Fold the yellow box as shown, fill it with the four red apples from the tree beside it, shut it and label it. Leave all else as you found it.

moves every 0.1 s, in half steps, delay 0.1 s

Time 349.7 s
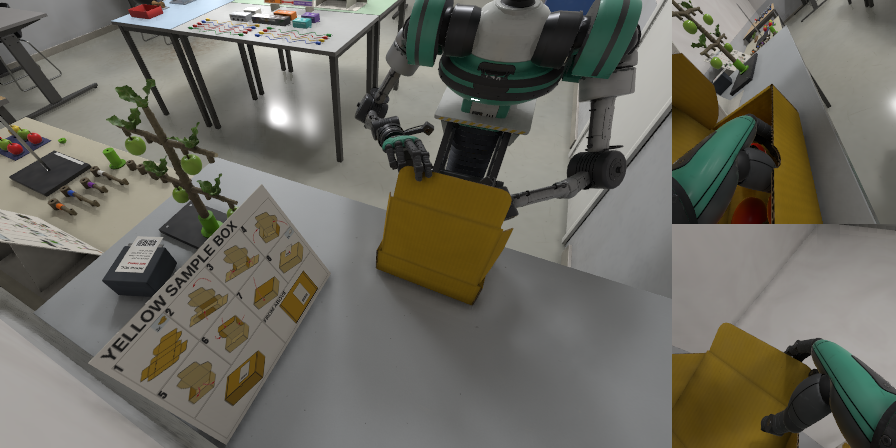C549 R536614377511546412506411455082t515500625i524602624m506594625r490540566l478539560e522646506 L553675385488599503595513472004t515463624i524443625m506444625r490460566l478461560e656639406

R522560540i499485503
R517570531i499484503
R509576518i498485502
R500576498i499485501m501498500
R491574478i499486501m501496500 Lt500511503
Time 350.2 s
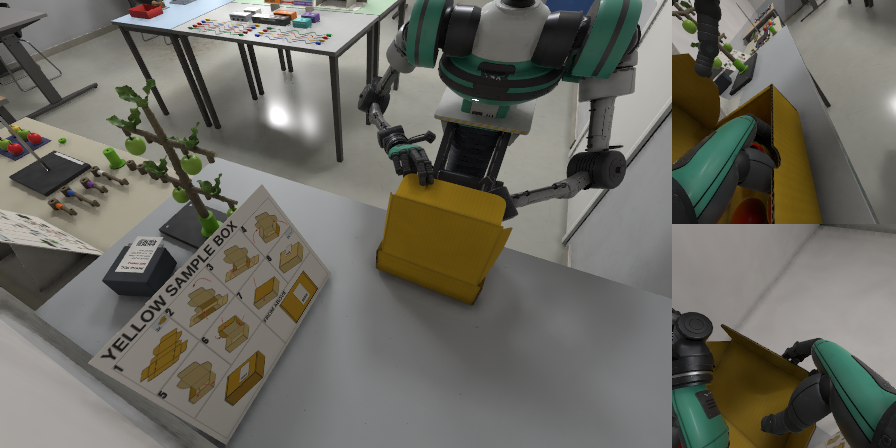C549 R541631386512546412506411455079t515500625i524592626m506596625r490540566l478539560e524644521 L553675385488599503595512472005t515463624i524443625m506444625r490460566l478461560e656639406

R482564463i499489500m501496500
R478554458i499494500
R483534469i500501500m500492501
Ri501509500
Ri501510499m499492500
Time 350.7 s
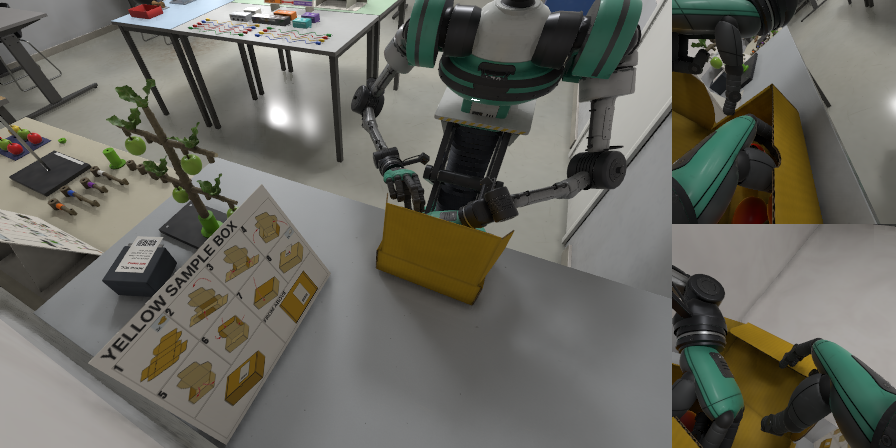C549 R538640380512546412506411454074t515500625i523584626m507595625r490540566l478539560e519643516 L553675384488599503595513472004t515463624i524443625m506444625r490460566l478461560e656639406

R497504495502500500500
hold
Rm499496500
Rm498496500
hold
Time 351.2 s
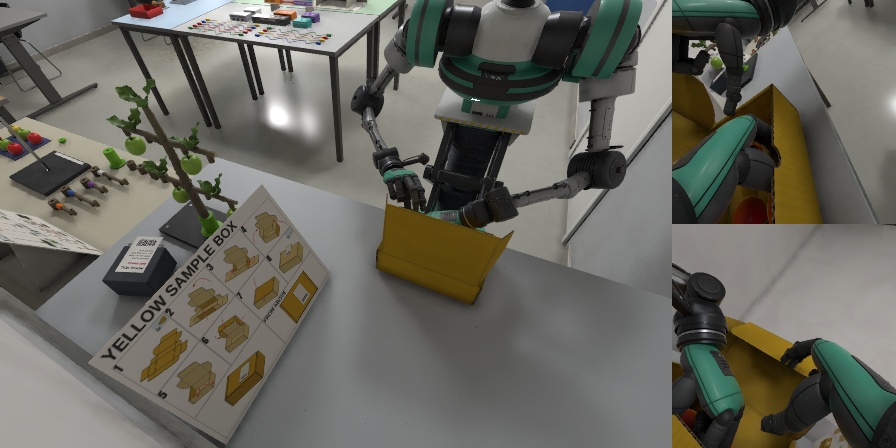C549 R538640380512546412506411454077t515500625i524593625m507592625r490540566l478539560e519643515 L553675384488599503595513472004t515463624i524443625m506444625r490460566l478461560e656639406

Rm499497500
R499500496m500503500
Rm501504500
Rm501504500
hold
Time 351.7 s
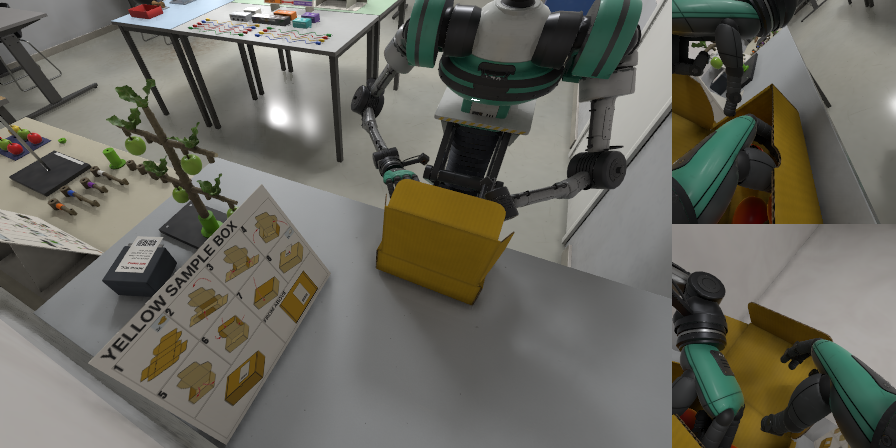C549 R538641379512547412506412454077t515500625i524593625m506592625r490540566l478539560e519643515 L553675384488599503595513472004t515463624i524443625m506444625r490460566l478461560e656639406

hold
hold
R513478532 Lt500513502i500499500m500498500
R526450565 L502524502t500519502i500493500m500493500
R525422559 L502496502500502498500t500527501i500488500m500488500
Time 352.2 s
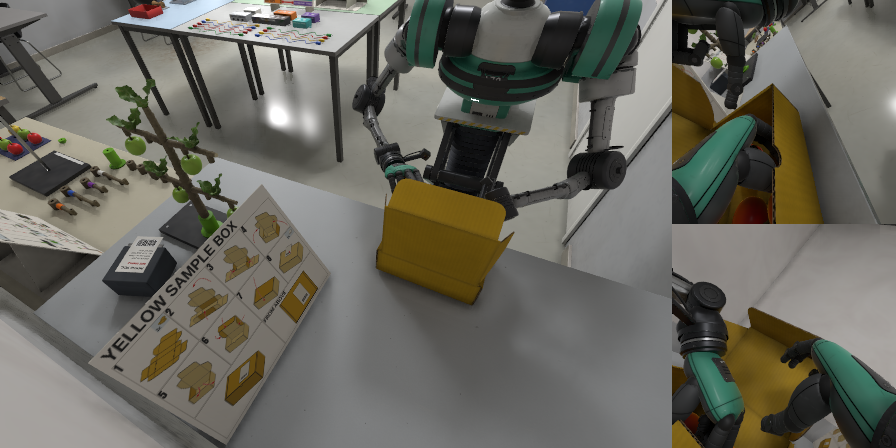C549 R540637384512547412506412454078t515500625i524593625m506593625r490540566l478539560e520643518 L553675384488599503595513472005t516463624i524443625m506443625r490460566l478461560e656639406

R513408532502500500500 L498460502500504498500t500535500i500484500m500484500
R497418518508496501500 L494428499502504502500t501536497i500482500m500482500
R486438514517490505500 L494416501500504502500t500519497i500482500m500482500
R475460514525484506500e417454489 L493416503500504500500i500482500m500482500
R467476515529482507500 L500420500t501499501i500486500m500486500
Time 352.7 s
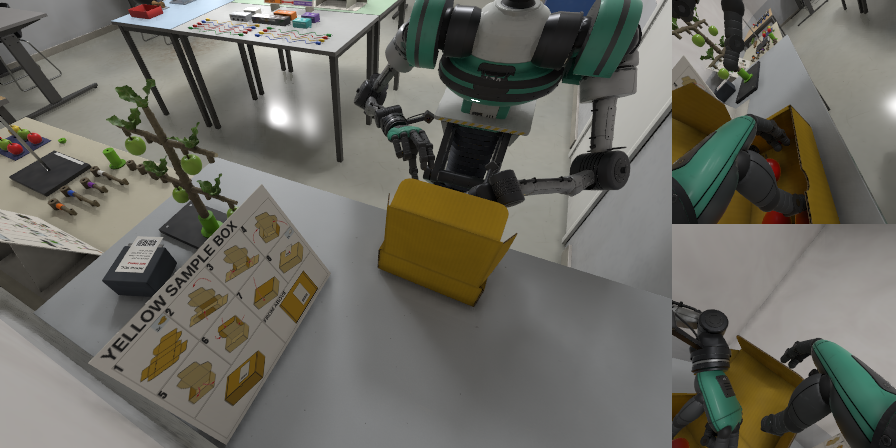C549 R541618393515555418511416446078t515500625i524593625m506593625r490540566l478539560e522642524 L552661385488599503594512469071t516504623i524418626m506418625r490460566l478461560e655636403

R463484514531482507500 L537438484503492507500t501497502
R464484512533482507500 L578458466504480513500t501496502
R468482513533482507500 L597464461503472517500t499497501
R468482511531482507500 L593460464503472519500t498498500e592508531
R462484494527484506500 L578448470502472523500
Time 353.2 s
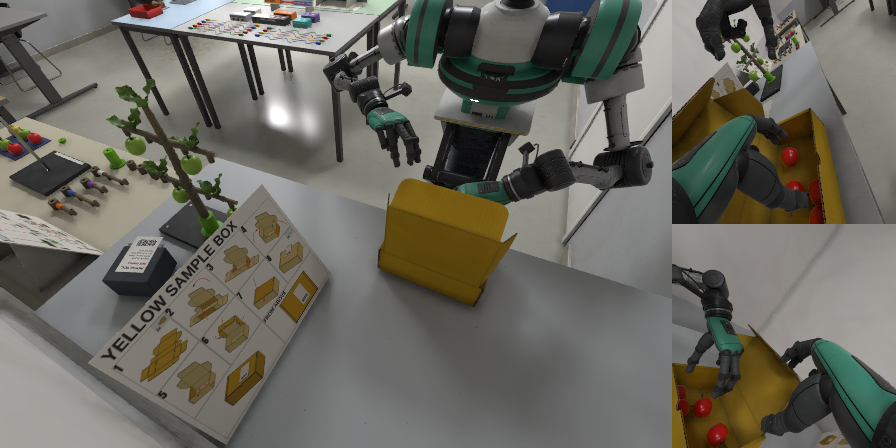C549 R531614398523579444529439426078t515500625i524593625m506593625r490540566l478539560e494614521 L569645377476597502596524486078t516500625i524407626m506407625r490460566l478461560e672635404

R458484473522488503500 L563440474502474527500
R455482442512494502500 L559436473500474526500
R453486414 L559434475502474527500
R453496401502500500500 L558428479502476525500
R455510402502500498500 L552424478503480521500
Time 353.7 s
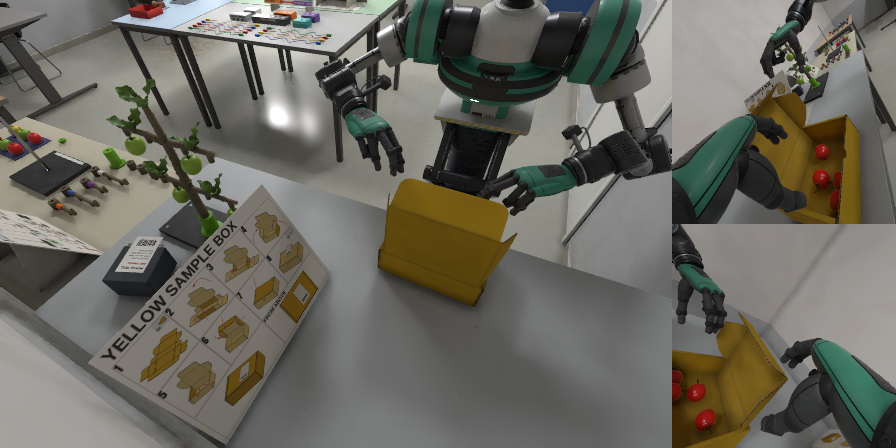C549 R520610384524585454534448422078t515500625i524593625m506593625r490540566l478539560e491615504 L583628371455589496589545507078t515500625i524407626m506407625r490460566l478461560e686635412

R465538415504500499500 L535424471504484513500
R478564434504502499500 L513430457505490507500
R500566462 L484450433e458482447
R516550486 L461474413e437482437
R514528498 L451492403500498500500e429480440
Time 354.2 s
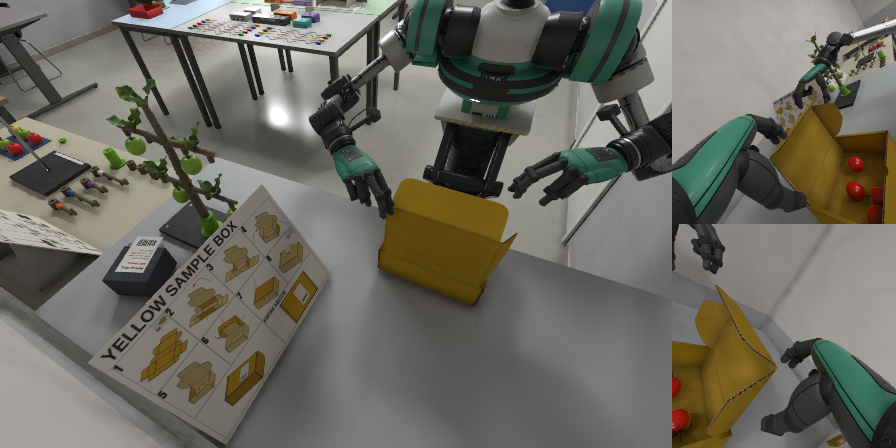C549 R515622367526586457533450420078t515500625i524593625m506593625r490540566l478539560e496620485 L586611358448585494584552517078t515500625i524407626m506407625r490460566l478461560e687631407

L451508403502498498500
L454538418
L461564441502500498500
L469564477
L477550506500498500500
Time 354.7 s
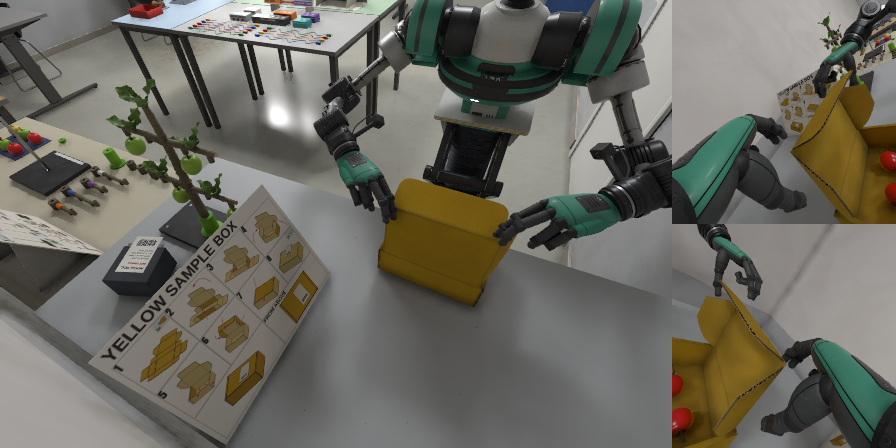C549 R516624367525586456533450420078t515500625i524593625m506593625r490540566l478539560e497621486 L574621337449586496584550519078t515500625i524407626m506407625r490460566l478461560e669628397

L488528512
hold
L500502502
hold
hold
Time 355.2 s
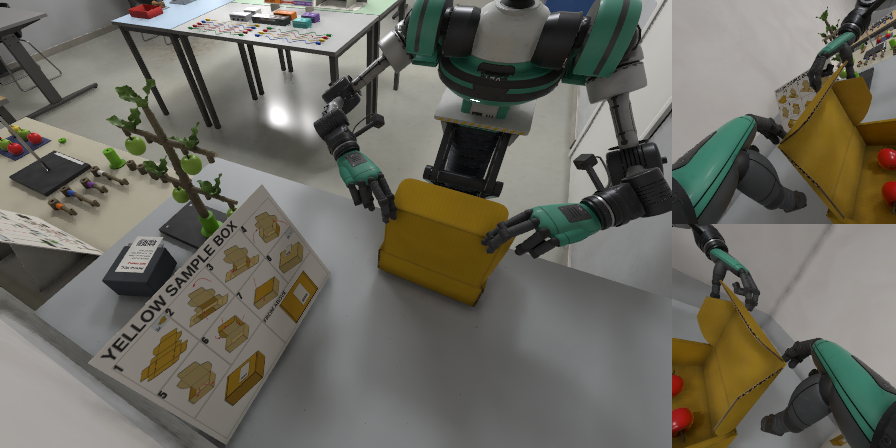C549 R516624367525586456533450420078t515500625i524593625m506593625r490540566l478539560e497621486 L572625339449586496584550519078t515500625i524407626m506407625r490460566l478461560e669630398

R502500500
L502498502
L501498504
L501498504
hold
hold
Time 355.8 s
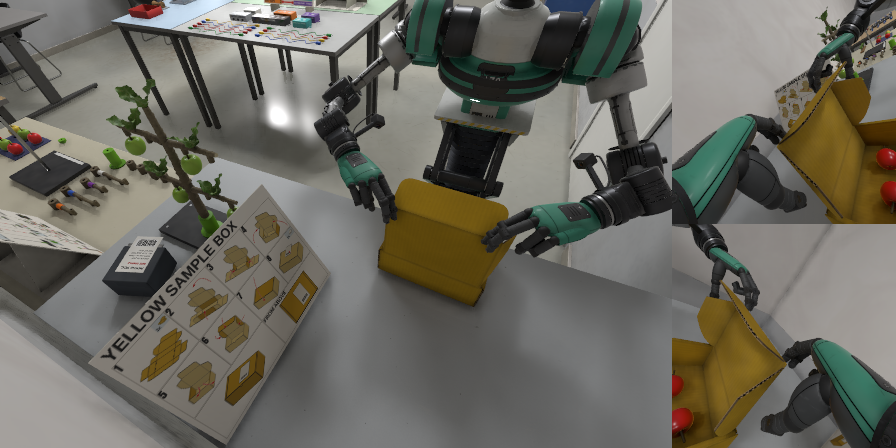C549 R516624367525586456533450420078t515500625i524593625m506593625r490540566l478539560e497622486 L572624339449586496584550519078t515500625i524407626m506407625r490460566l478461560e669630399

hold
L504494499
L523466494500502500500
L542436492498504502500
L547434522
L545450560496500501500
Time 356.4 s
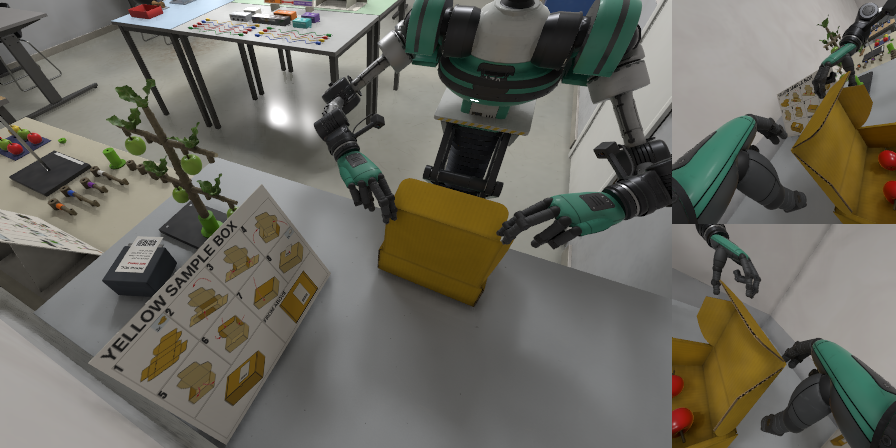C549 R516624367525586456533450420078t515500625i524593625m506593625r490540566l478539560e497622486 L579614340449586496584551517078t515500625i524407626m506407625r490460566l478461560e673627397

L545476588
L541496598498498500500
L523514585503490492500
L503526567509480483500
L491532557512474478500
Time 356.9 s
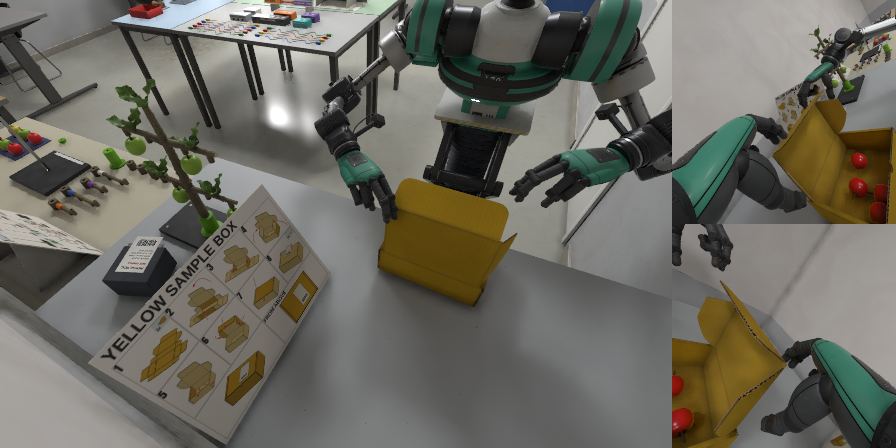C549 R516624367525586456533450420078t515500625i524593625m506593625r490540566l478539560e497622486 L588613360452587492584549522078t515500625i524407626m506407625r490460566l478461560e687630406

L487532555510470475500
L489532555510470477500e491502494
L492530553510470477500e479506491
L490530553512470478500
L488528551510470477500
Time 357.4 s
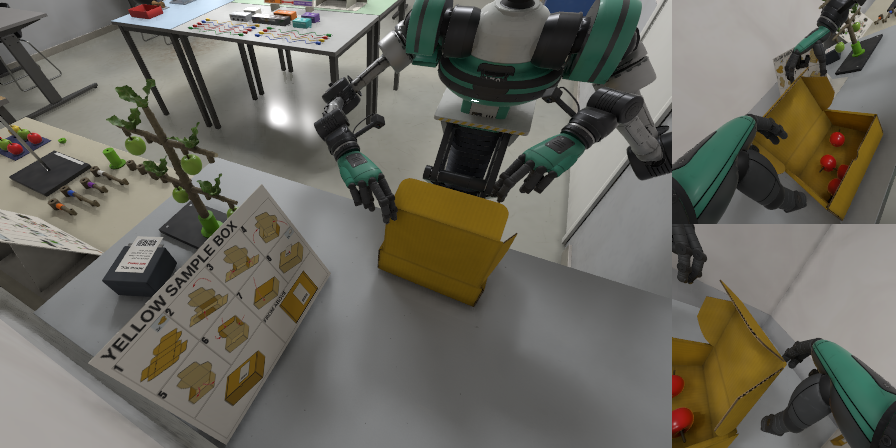C549 R516624367525586456533450420078t515500625i524593625m506593625r490540566l478539560e497622486 L586622375474596490583527549078t515500625i524407626m506407625r490460566l478461560e687630406

L487530546510470477500
L483532542512470478500
L480538535516472478500
L479544527518474478500
L477550519522474479500
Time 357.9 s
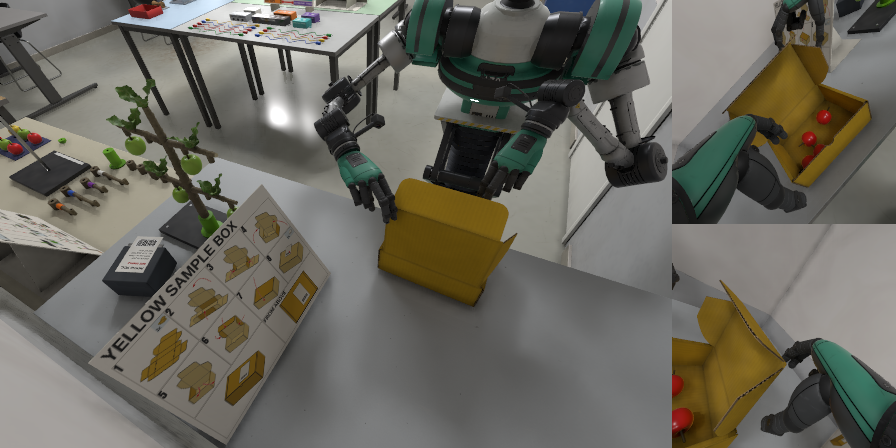C549 R516624367525586456533450420078t515500625i524593625m506593625r490540566l478539560e497622486 L583631386496600498569504572078t515500625i524407626m506407625r490460566l478461560e673632402

L472552512523474481500
L468552509523476481500
L470552507521476483500
L481558505514484490500
L491562503507492495500
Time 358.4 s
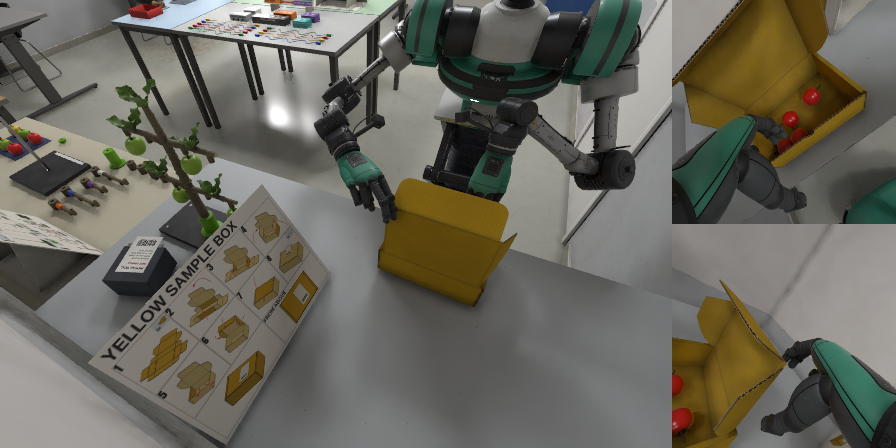C549 R516624367525586456533450420078t515500625i524593625m506593625r490540566l478539560e497622486 L576646390511598519549478584078t515500625i524407626m506407625r490460566l478461560e657636402

L497564504504496499500
L500560502504496499500
L500538502
L500514502500498500500
L500500500
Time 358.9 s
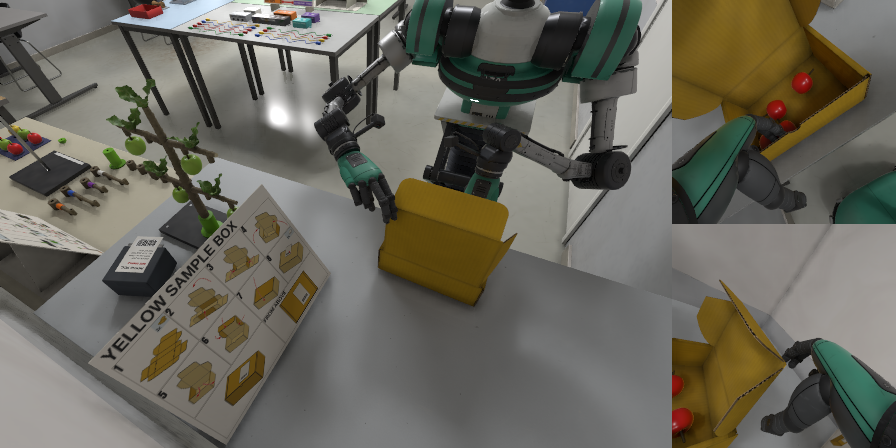C549 R516624367525586456533450420078t515500625i524593625m506593625r490540566l478539560e497622486 L575659391512597523546474585078t515500625i524406626m506406625r490460566l478461560e659639406

hold
hold
hold
hold
hold
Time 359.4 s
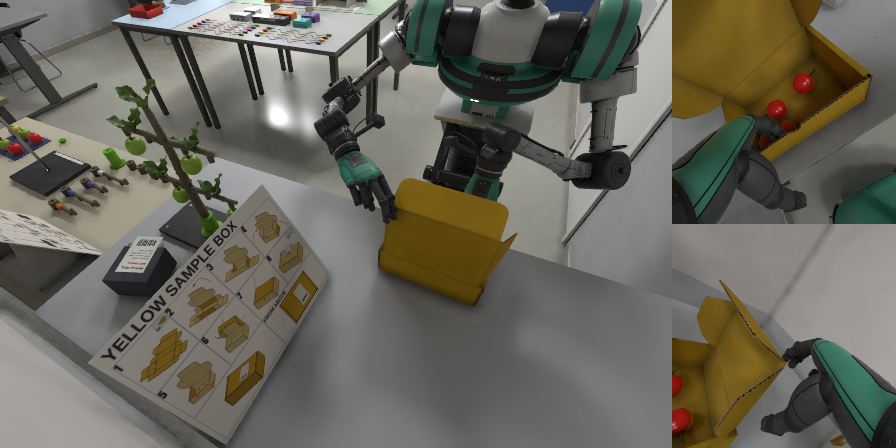C549 R516624367525586456533450420078t515500625i524593625m506593625r490540566l478539560e497622486 L575659391512597523545474585078t515500625i524406626m506406625r490460566l478461560e659639407

hold
hold
hold
hold
hold
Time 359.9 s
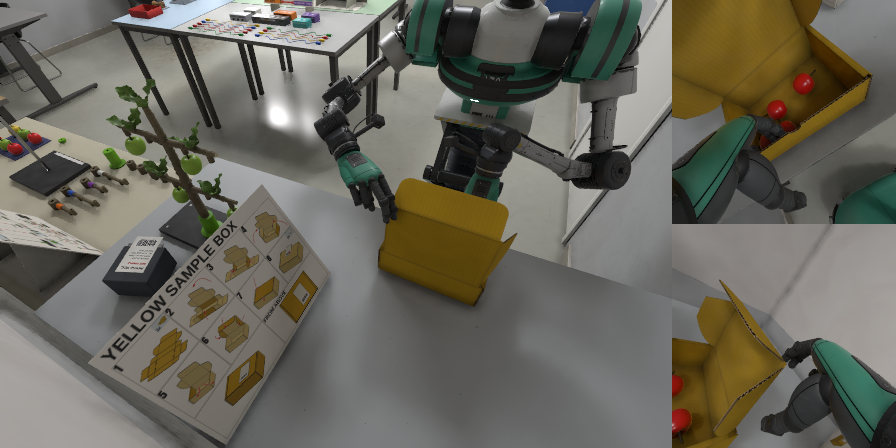C549 R516624367525586456533450420078t515500625i524593625m506593625r490540566l478539560e497622486 L575659391512597523545474585078t515500625i524406626m506406625r490460566l478461560e659639407

hold
hold
hold
hold
L498508502
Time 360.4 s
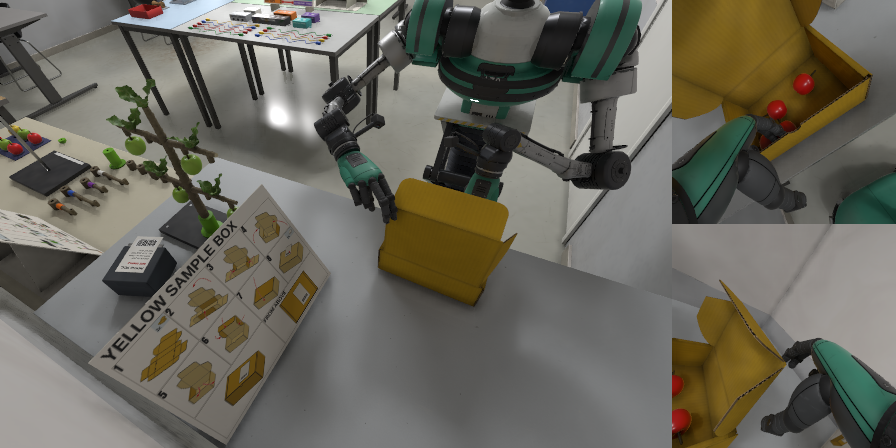C549 R516624367525586456533450420078t515500625i524593625m506593625r490540566l478539560e497622486 L575659391512597523545474585078t515500625i524406626m506406625r490460566l478461560e659639407

L495516503
L495520503
L496518501
L495512495
L494506487
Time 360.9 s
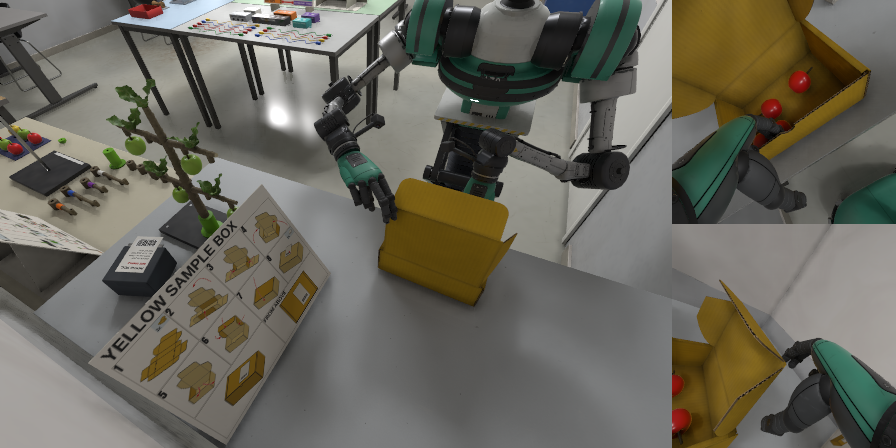C549 R516624367525586456533450420078t515500625i524593625m506593625r490540566l478539560e497622486 L574663391512597523545474585077t515500625i524408626m506407625r490460566l478461560e659640408

L493506481
L491506478i500496499
L489508478i500494499m501496500
L491506478i500492499m501495500
L500486490m501494501
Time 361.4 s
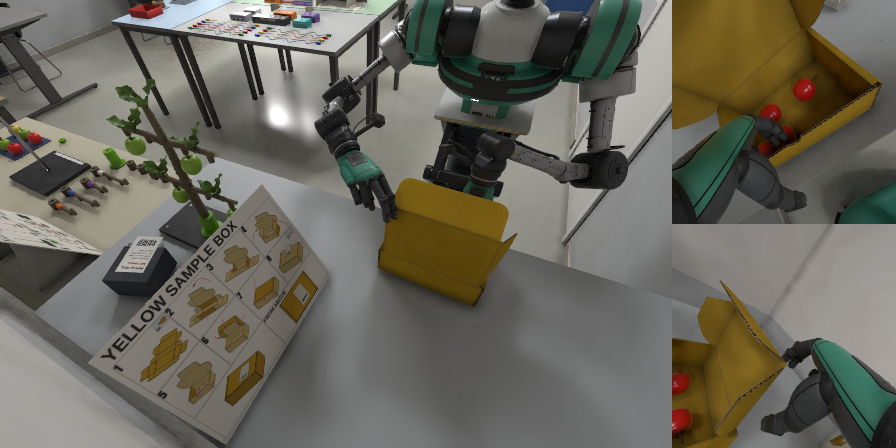C549 R516624368525586456533450420078t515500625i524593625m506593625r490540566l478539560e497622486 L571662386511597522546476585074t515499625i524411625m506410625r490460566l478461560e656639406

L508458499500502500500i500491500
L513422508493508505500i500497500m500498500
L518406513487512506500i500502501m500501500
L513436510489508504500i500504500m499502500
L506476503
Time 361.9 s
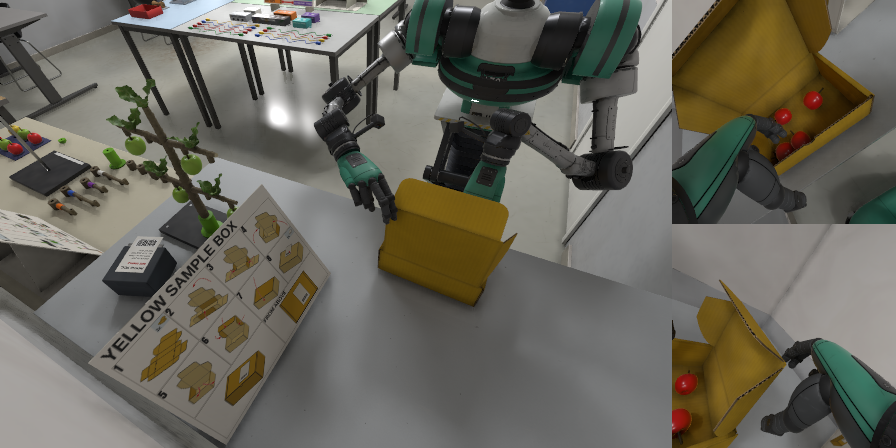C549 R516624367525586456533450420078t515500625i524593625m506593625r490540566l478539560e497622486 L574647387509598515551483584079t515500625i524404626m507405626r490460566l478461560e657637403

hold
hold
hold
L500500502
L502496502500502502500
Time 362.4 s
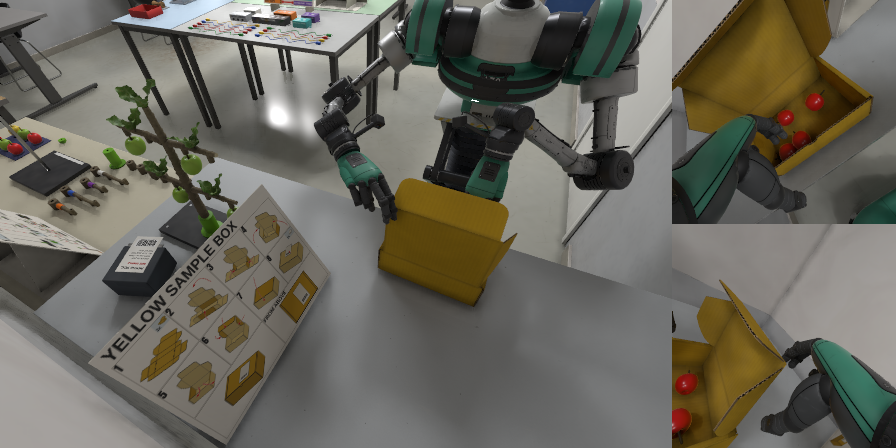C549 R516624367525586456533450420078t515500625i524593625m506593625r490540566l478539560e497622486 L574646387509599515552483584078t515500625i524407625m506406626r490460566l478461560e657636402

L516472503491512507500e528490492
L532448501482522513500
L540436502479526517500
L538438502479526517500
L530444489481526519500
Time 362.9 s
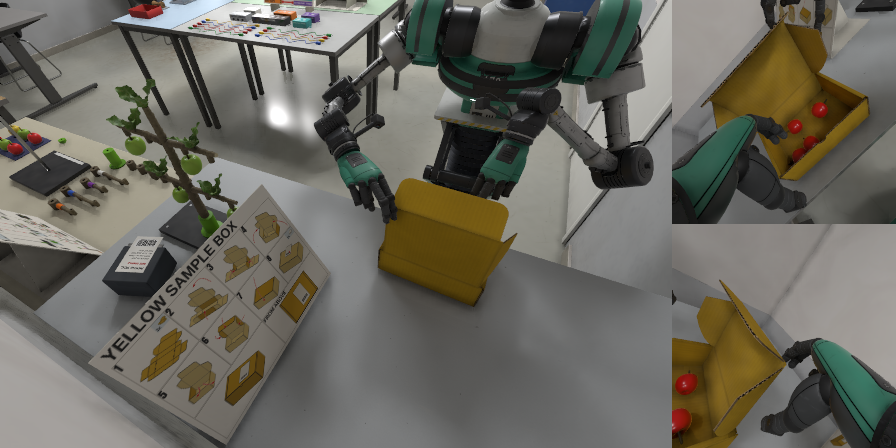C549 R516624367525586456533450420078t515500625i524593625m506593625r490540566l478539560e497621486 L580635387500600501565499576078t515500625i524407625m506406626r490460566l478461560e666634401

L520454475485528520500
L517464468489530520500
L521470467490530523500
L527472472490530523500
L530472478490530523500
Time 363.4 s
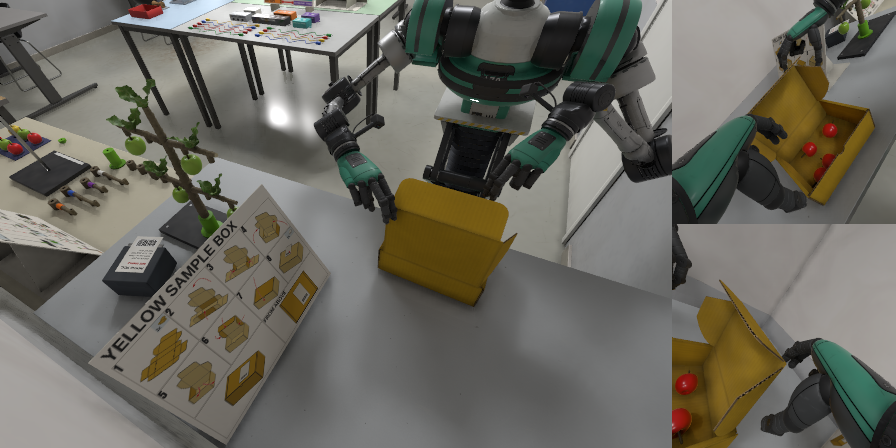C549 R516624367526586456533450420078t515500625i524593625m506593625r490540566l478539560e497622486 L585624379479597491581522555078t515500625i524407625m506406626r490460566l478461560e683630404

L526472476490530523500
L521472469490528523500
L519474467490528523500
L518474464492528523500
L507474455493526521500
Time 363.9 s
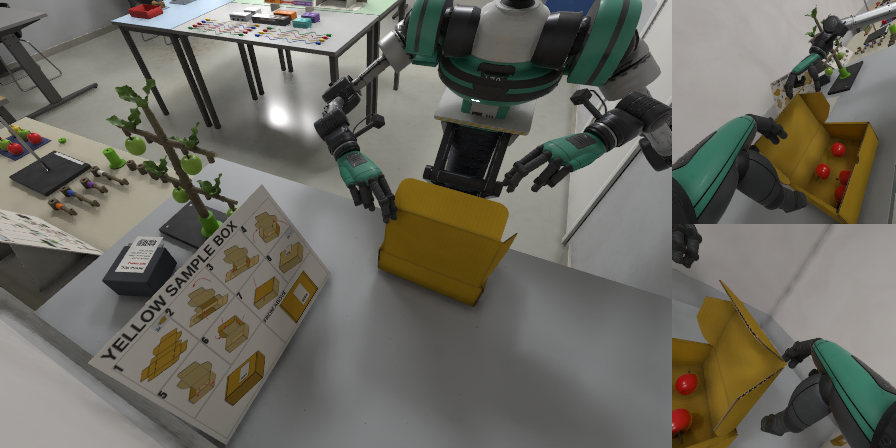C549 R516624367525586456533450420078t515500625i524593625m506593625r490540566l478539560e497622486 L591616372457590491585544528078t515500625i524407625m506406626r490460566l478461560e697627412

L493474440494520515500
L474478423497510508500
R498500500 L458484410
L451494403
L450508405502500498500
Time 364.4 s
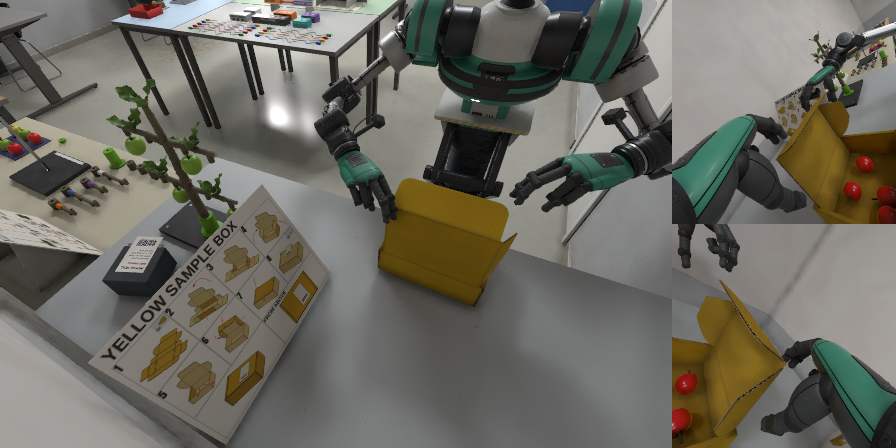C549 R516624367525586456533450420078t515500625i524593625m506593625r490540566l478539560e497621486 L585611352448585494584552517078t515500625i524407625m506406626r490460566l478461560e688626403

L454538420
L460562443502498498500
L469562479502498498500
L479546507
L488526512
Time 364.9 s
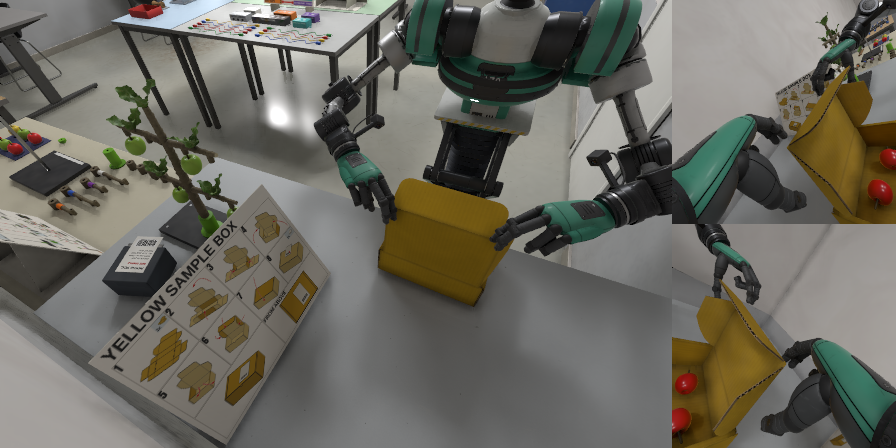C549 R516624367525586456533450420078t515500625i524593625m506593625r490540566l478539560e497621486 L574622338449586497584551518078t515500625i524407625m506406626r490460566l478461560e672626396

L497510508
L500502502
hold
hold
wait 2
R528502492 L477502515
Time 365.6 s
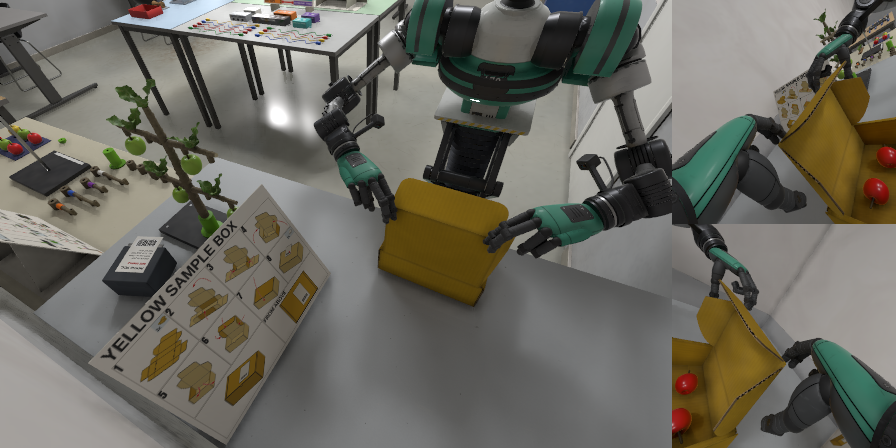C549 R516624367525586456533450420078t515500625i524593625m506593625r490540566l478539560e497621486 L573624339449586496584551518078t515500625i524407625m506406626r490460566l478461560e672628397

R555504482 L457504530
R563504484498500502500 L460508538496500501500
R558506493493502503500 L475508543491500503500
R548512518489502506500 L496514550487500508500
R537518544482500509500 L518518555482500511500t501499500
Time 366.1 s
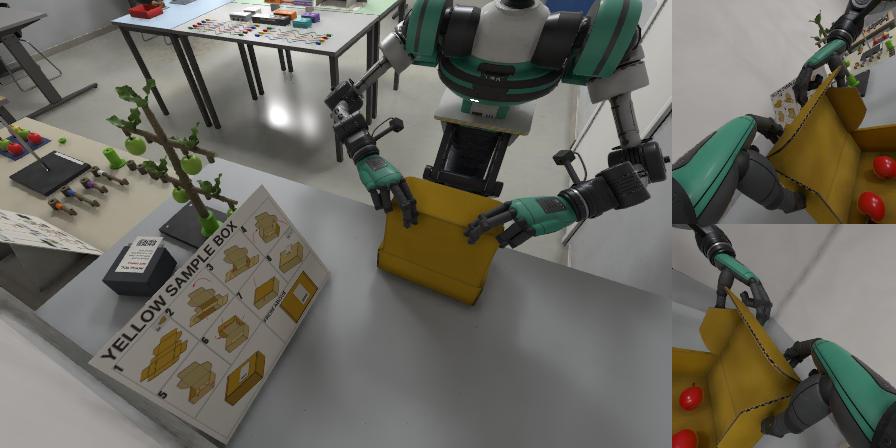C549 R528625364524586455533449421080t514498624i524593625m506593625r490540566l478539560e499624484 L566626346449586494584552516079t514500624i524406625m506406626r490460566l478461560e671630399

R535524560474500512500t502503500 L529528561476500512500t502499500
R534530566470500513500 L530538564473500514500
R534540566469498515500t502504500 L529544561471500516500t502499500
R533548562469498515500 L525552557471502516500t502498500
R530556555469500515500t502503500 L524558552471502516500r499500502
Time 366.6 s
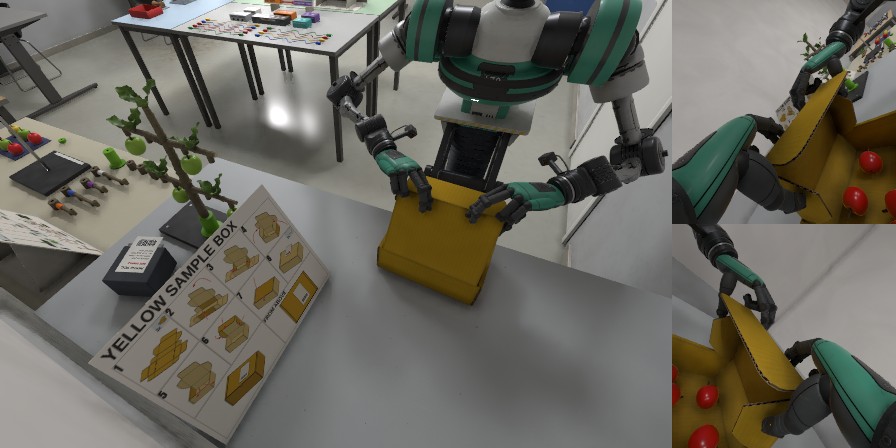C549 R537632378514576436540436434078t514500624i524593625m506593625r490541566l478539560e500628504 L572632361438575475576564504079t514500624i524406625m506406626r490460565l478461560e686638416

R525558547471500514500 L521558544473500514500
R516538529482500509500r500499501 L514538527485500508500
hold
Lt502499501
R498502498500500500500t501501500
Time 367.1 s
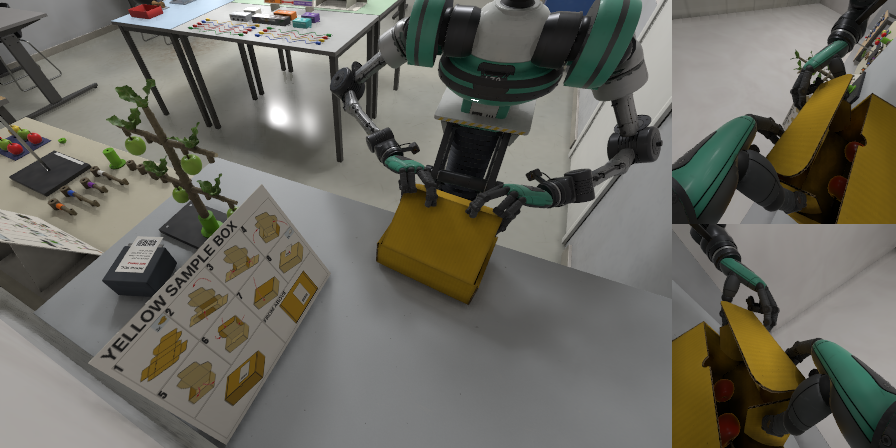C549 R542642387507563423547429447077t515501624i524593625m506593625r490540567l478539560e502628517 L577642370432562463570571491078t515500624i524406625m506406626r489460567l478461560e694640430

Lr501500500
R500502500t501500500
Rt501500501
R500500500502500500500t500500501r500500499 L498500500500500498500t501499500r500499499
R502494502512502502500 L498496498504504488500
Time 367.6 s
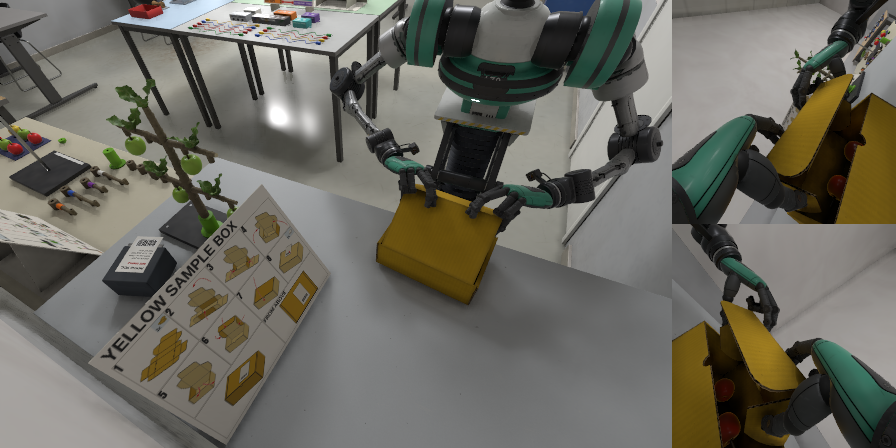C549 R542642387507563423547429447077t516501624i524593625m506593625r490540567l478539560e502628517 L577642370432563463570571491078t516500625i524406625m506406626r490460567l478461560e695640430

R503490507522504503500 L500492498507508479500t500498500i500503500m500501499r500500499
R500488510528506504500 L502488498510508473500t500494501i500506501m500503500r500500498l501500498
R498488512530508505500 L502488498511508471500t499492501i500507501m500504500r500500497
R498488510529508507500 L502490498511508471500t500495500l501500497
R499488508529506507500 L507490495510506475500t500499500i500504500m500501500r500500497
